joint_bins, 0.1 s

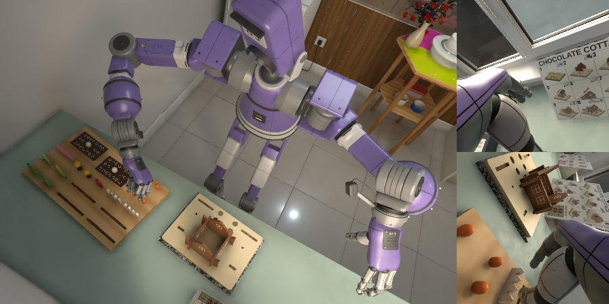R joints 82 75 -77 115 84 -29 -59, 487 -229 93, 52 -6 -85, 13 99 1, 19, tips 15 22 124, 15 70 125, 6 43 74, -10 40 66. L joints 101 69 -32 109 62 -114 50, 463 399 397, 0 0 -100, -86 -50 0, 96, tips 15 12 123, 21 -106 124, 4 -106 125, -13 -107 122. Torso joints 435. Base. Camera 802 145 1057, -55 -16 -82, -47 87 14

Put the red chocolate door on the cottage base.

122 135 131 120 155 133 94 40 128 131 128 128 126 128 128 128 127 128 128 128 128 128 128 128 128 128 128 255 128 128 128 128 128 128 128 128 128 128 128 128 128 128 128 128
